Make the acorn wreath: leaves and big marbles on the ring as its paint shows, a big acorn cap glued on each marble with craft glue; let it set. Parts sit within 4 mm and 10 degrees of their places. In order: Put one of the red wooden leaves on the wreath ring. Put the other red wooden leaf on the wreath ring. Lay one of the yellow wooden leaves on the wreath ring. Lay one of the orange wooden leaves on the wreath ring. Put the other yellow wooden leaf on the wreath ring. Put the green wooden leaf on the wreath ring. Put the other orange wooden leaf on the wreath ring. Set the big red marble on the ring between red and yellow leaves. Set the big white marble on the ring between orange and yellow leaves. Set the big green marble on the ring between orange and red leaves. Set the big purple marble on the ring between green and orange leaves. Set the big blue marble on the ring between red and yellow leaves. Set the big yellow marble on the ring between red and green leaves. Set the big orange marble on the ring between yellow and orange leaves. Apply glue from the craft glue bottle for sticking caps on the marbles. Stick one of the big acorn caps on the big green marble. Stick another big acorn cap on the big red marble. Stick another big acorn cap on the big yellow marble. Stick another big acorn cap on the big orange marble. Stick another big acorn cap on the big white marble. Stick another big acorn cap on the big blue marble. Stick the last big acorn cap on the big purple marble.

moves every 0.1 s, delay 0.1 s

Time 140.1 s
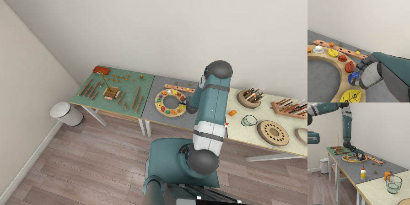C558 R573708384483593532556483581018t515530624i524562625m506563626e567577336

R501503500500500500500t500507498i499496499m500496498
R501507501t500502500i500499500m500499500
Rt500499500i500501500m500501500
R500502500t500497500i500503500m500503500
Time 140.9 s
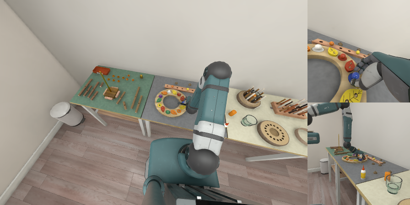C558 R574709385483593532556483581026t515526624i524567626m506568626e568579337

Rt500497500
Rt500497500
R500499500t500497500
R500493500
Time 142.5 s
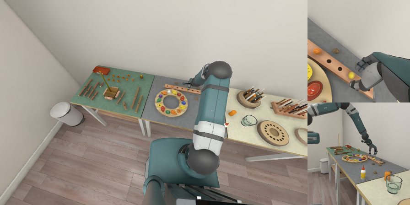C558 R587699422498600502530498596038t515521625i524573626m507574626e568578337

R504512509499498499500
R501508502
hold
hold
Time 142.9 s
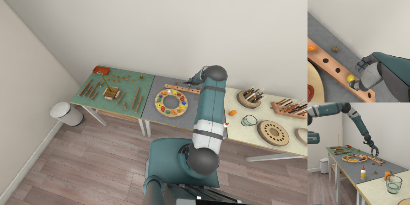C558 R589703426500600500527500596038t515521625i524573626m507574626e569586340

hold
R500505499
R500511499t500507500i500494500m500494500
R500514500
R500513500t500507500i500494500m500494500
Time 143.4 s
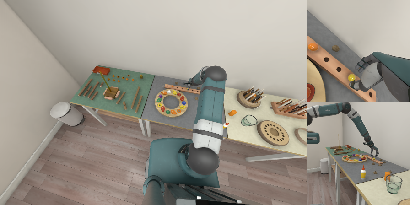C558 R589705426500600500527500596036t515522625i524572626m507573626e569587340

R499511500t500506500i500494500m500494500
R500509500t500505500i500494500m500494500
Rt500505500i500494500m500494500
Rt500500499i500493499m500498499
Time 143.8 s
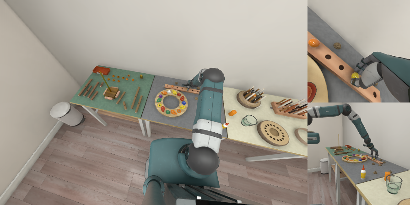C558 R588710426500600500527500596020t515529625i524564626m507565626e569591341

R500501500t500505498i499498499m500497498
Rt500509498i499497499m499496498
Rt501514496i499496498m499495498
Rm499494498
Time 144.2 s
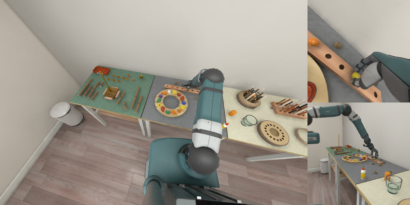C558 R588711426500600500527500596019t515529625i524562626m507563625e569591341

Ri499495498m500494498
Rt501512497
R500499500
R500493500
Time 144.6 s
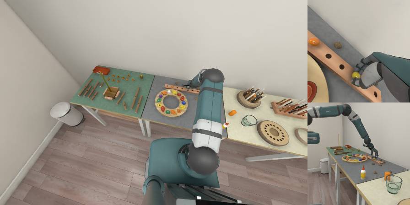C558 R588711426500600500527500596018t515530624i524562625m506563625e569591341

R498485499
R490476493501500501500
R480472487501500502500
R467477479502501504500
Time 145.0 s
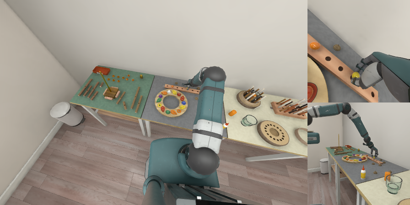C558 R587705424500600501527499596018t515530624i524562625m506563625e568586340

R458486472502501505500
R453494469502501506500
R452498468502501506500
R452500468502500506500
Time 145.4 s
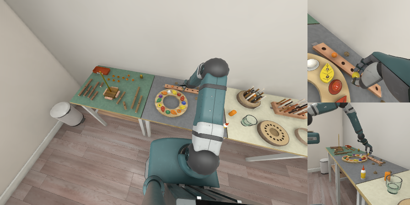C558 R571698414493600504528498596018t515530624i524562625m506563625e561573336

R451500469501499506500
R451500469501499507500
R451500469501499507500
R451500469501498507500
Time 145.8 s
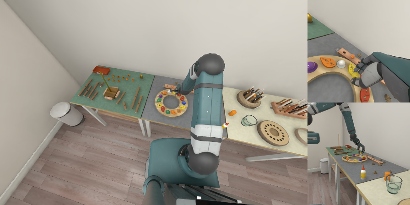C558 R551698401485599507528498596018t515530624i524562625m506563625e552567333

R450501469501497507500
R450503469501497507500
R452506469500497507500
R457512473500497506500
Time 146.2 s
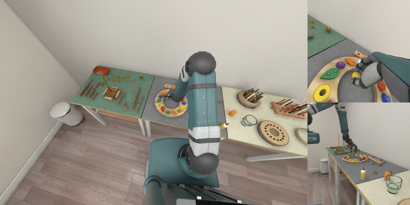C558 R531698388475597508525498597018t515530624i524562625m506563625e542564331

R464518478500497505500
R477520487500498503500
R490518494
R497511498
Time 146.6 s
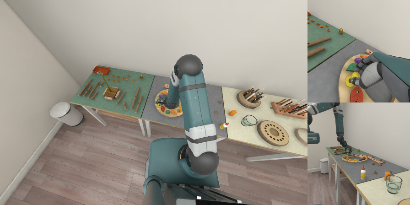C558 R517705379469595507521499598018t515530624i524562625m506563625e534569333

hold
R499500500500500500500
hold
R500500500t500509498i499496499m500495498
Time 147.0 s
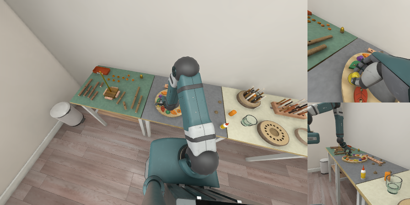C558 R516708379468595507521500598018t515530624i524562625m506563625e533572335

R500503500t500503500i500499500m500498500
R500506500t500499500i500501500m500501500
R500505500t500497500i500503500m500503500
R501503500t500496500i500505500m500505500
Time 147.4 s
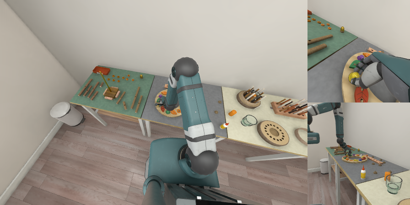C558 R516709379468595507521500598020t515528625i524563625m506565626e533573335

Rm500504500
hold
hold
hold
R500490501m500501500
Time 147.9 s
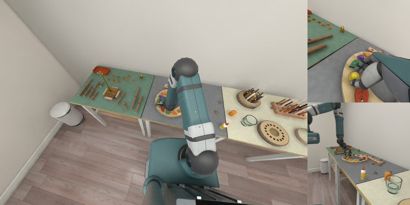C558 R517710379468595507521500598028t515525625i524567625m507568626e533574336

R502480504500500499500
R508473513500499497500
R515473525499499495500i500501500m500499500
R522479538499499494500
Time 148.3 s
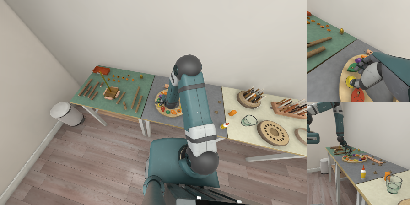C558 R518703381470595507520499598028t515525625i524567625m507569626e534568333

R527488546500498492500t500496500i500505500m500504500
R529495549500497491500i500505500
R530498549499496491500
R530499549499496492500
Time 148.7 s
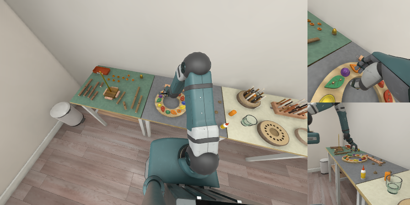C558 R528697398479598505517498598034t515522625i524571626m507572626e541566332

R530500549499496492500
R531501549499495492500
R530502548499495492500
R528505544499495493500
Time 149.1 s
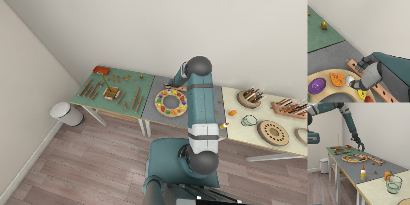C558 R540697419491600502511499599037t515521625i524573626m507573626e546574337

R524510537500495494500
R515514524500497496500
R508514512500498498500
R503509504
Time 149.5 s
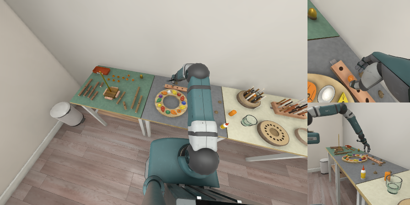C558 R550701434499600500504500600037t515521625i524573626m507573626e550586342

R501503501501500500500
hold
hold
R500506499
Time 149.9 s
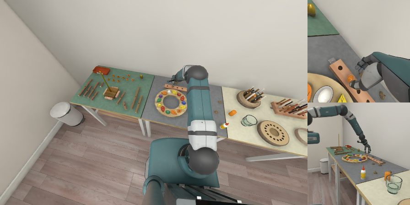C558 R551703435500600500504500600037t515521625i524573626m507573626e551588343

R500511499t500508500i500494500m500494500
R500514500
R500513500t500508500i500494500m500494500
R500512499t500507500i500494500m500494500
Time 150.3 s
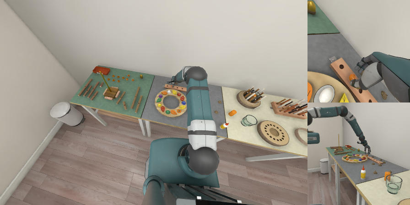C558 R551707435500600500504500600028t515526625i524569626m507569626e551591344

R500509500i500494500m500494500
Rt500501500i500494500m500494500
Rt500501499i500494500m500499500
Rt500507498i499498499m500498499
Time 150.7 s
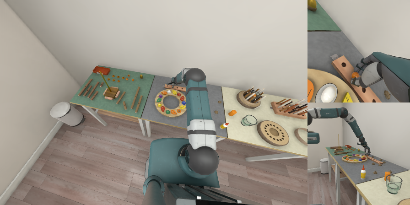C558 R551710435500600500504500600019t515529626i524562626m507563626e551594345

Rt501512497i499498499m500497498
Rt501516496i499497498m500495498
R500502500i499495498m499494498
hold
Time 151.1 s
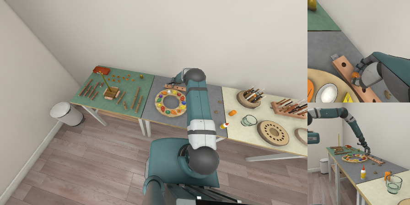C558 R551710435500600500504500600017t515530625i524562625m507563625e551594345

hold
R500494499m500494498
R501487495501499499500
R502482484502498498500
R503481470502497497500
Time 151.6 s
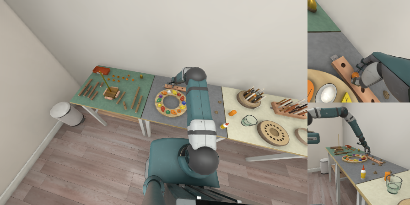C558 R551708434501600501503499600017t515530625i524562625m506563626e551591344

R504486457503495496500
R505492450504494494500
R505497446504494494500
R505499446504495494500
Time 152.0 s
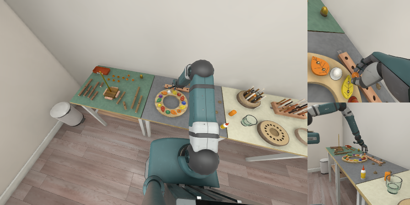C558 R552702418506600506497494600017t515530625i524562625m506563626e551577339

R505501446504495494500
R506501446504495493500
R506501446504495493500
R506501447504495493500
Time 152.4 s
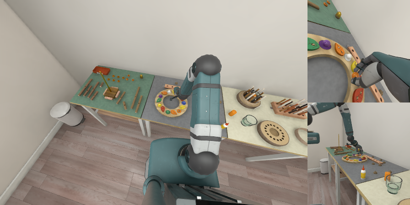C558 R555702396515598514489488599017t515530625i524562625m506563626e552569334

R505503447503495493500
R505504448503496493500
R505507453503497494500
R505510460503497495500
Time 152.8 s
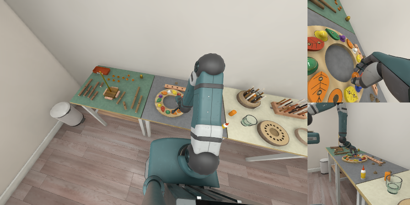C558 R557702375523595521481484597017t515530625i524562625m506563626e554568333

R503512475502498496500
R502513488
R501509496
hold
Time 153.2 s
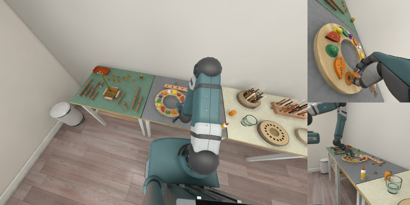C558 R559707363528593524477482596017t515530625i524562625m506563626e556575337

hold
hold
R501503500t500507499i500497500m500497499
R501506501t500499500i500499500m500499500
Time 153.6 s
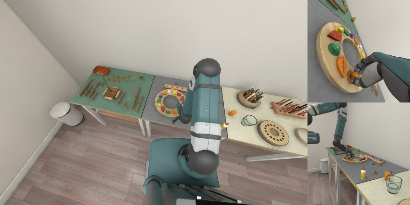C558 R559708363528593524477482596017t515530625i524562625m506563626e556576338

R501506501t500498500i500502500m500502500
Rt500496500i500504500m500504500
Rt500495500i500507500m500507500
R500501500t500495499i500506499
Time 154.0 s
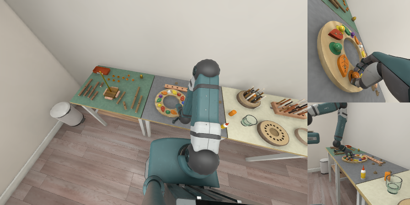C558 R559709363528593524477482596022t515528625i524565626m506566626e556577339

Ri499503499m500502499
Rt501496499i499500500
Ri500499501m500499500
R500499500t501497500
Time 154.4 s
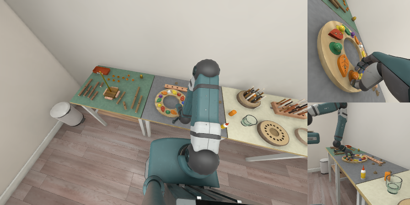C558 R559709363528593524477482596029t514525624i524569625m506569625e556577339

R500491500
R501479500t501500501
R504465500500502501500t500502501
R509456499500505502500
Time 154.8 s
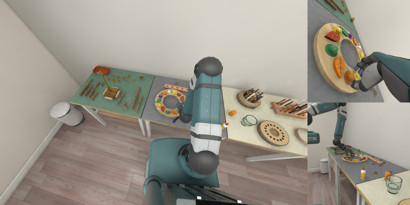C558 R559704363528593524477482596031t515523624i524568626m506569626e556573336

R519455498501510505500
R528461497503514506500t500495500i500506500m500505500
R534474496504517507500t500485500i500516500m500516500
R537486495504518508500t500485500
